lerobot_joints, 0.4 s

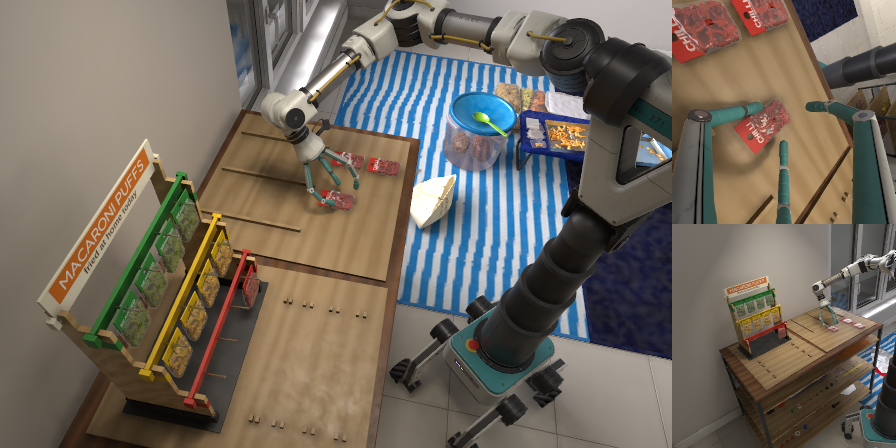R joints 44 77 -66 84 109 -90 -73, 320 -511 65, -40 41 -82, 33 90 29, 75, tips 0 -43 199, 38 22 199, -38 22 199. Torso joints 442. Base. Camera 844 189 1020, -37 -50 -79, -83 55 4
{"j1.pos": 43.9, "j2.pos": 77.2, "j3.pos": -66.5, "j4.pos": 84.4, "j5.pos": 109.0, "j6.pos": -89.9, "j7.pos": -73.0, "grip.pos": 43, "thumb_x.pos": 0.0, "thumb_y.pos": -43.4, "thumb_z.pos": 199.1, "index_x.pos": 38.1, "index_y.pos": 22.2, "index_z.pos": 198.9, "middle_x.pos": -38.1, "middle_y.pos": 21.6, "middle_z.pos": 199.4, "t1.pos": 441.8, "forward.pos": 0.0, "left.pos": 0.0, "turn_left.pos": 0.0}

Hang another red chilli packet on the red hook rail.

{"j1.pos": 42.5, "j2.pos": 74.4, "j3.pos": -67.0, "j4.pos": 81.1, "j5.pos": 107.6, "j6.pos": -88.6, "j7.pos": -74.2, "grip.pos": 37, "thumb_x.pos": 0.0, "thumb_y.pos": -37.4, "thumb_z.pos": 199.2, "index_x.pos": 32.5, "index_y.pos": 19.1, "index_z.pos": 198.9, "middle_x.pos": -32.9, "middle_y.pos": 19.1, "middle_z.pos": 199.4, "t1.pos": 441.7, "forward.pos": 0.0, "left.pos": -0.1, "turn_left.pos": 0.0}
